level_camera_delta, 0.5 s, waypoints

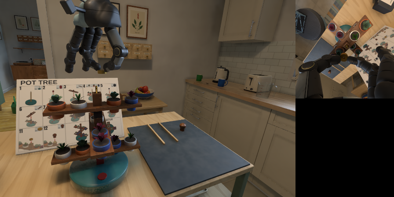R -129 53 429, 1 100 0, -89 0 47, 16, tips 0 -23 158, 30 100 174, 0 16 160, -30 100 174. Camera 399, 2 29 96, 100 -5 0

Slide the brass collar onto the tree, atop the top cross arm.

R484526492500500501486t500504498i500500500m500495498r500501500
